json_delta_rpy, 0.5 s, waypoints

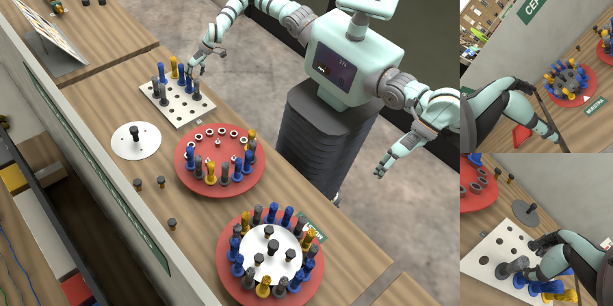R 383 -455 158, 0 0 -100, 98 -18 0, 35, tips 12 16 104, 20 63 105, 6 63 105. L 360 420 459, 0 0 -100, -100 0 0, 81, tips 13 10 103, 18 -89 104, 3 -90 105. Base. Camera 1099 582 1291, -40 -44 -80, -78 63 4

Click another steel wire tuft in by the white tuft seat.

{"right": {"position": {"x": -0.7, "y": 0.1, "z": -74.1}, "rotation": {"roll": -0.1, "pitch": 0.0, "yaw": 0.5}, "grip": 0.27, "thumb": {"thumb_x": 0.0, "thumb_y": 8.0, "thumb_z": 0.0}, "index": {"index_x": 0.0, "index_y": -9.0, "index_z": 0.0}, "middle": {"middle_x": 0.0, "middle_y": -9.0, "middle_z": 0.0}}, "left": {"position": {"x": 0.3, "y": 0.2, "z": 0.0}, "rotation": {"roll": -0.2, "pitch": 0.2, "yaw": 0.0}}, "base": {"forward": 0.0, "left": 0.3, "turn_left": 0.0}}
